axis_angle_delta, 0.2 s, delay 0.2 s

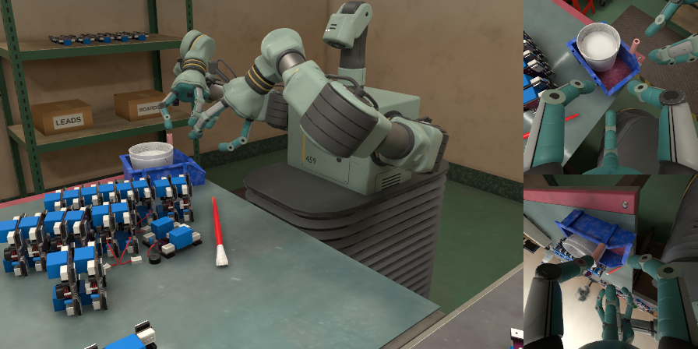R 353 -228 104, 51 51 -70, -79 59 -15, 56, tips 0 -36 146, 31 18 146, -31 18 146. L 364 -90 120, 39 -55 -74, -44 -82 37, 55, tips 0 36 147, 30 -18 147, -31 -18 146. Camera 894 759 410, -58 -73 -36, -79 62 0

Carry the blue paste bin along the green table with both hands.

right position: 1.2 -0.2 -1.9; gripper: 5.6; thumb: 0.0 0.0 0.0; index: 0.0 0.0 0.0; middle: 0.0 0.0 0.0
left position: 1.9 -0.3 -2.6; rotation: 0.11 0.06 -0.99 0.5; gripper: 5.6; thumb: 0.0 0.0 0.0; index: 0.0 0.0 0.0; middle: 0.0 0.0 0.0
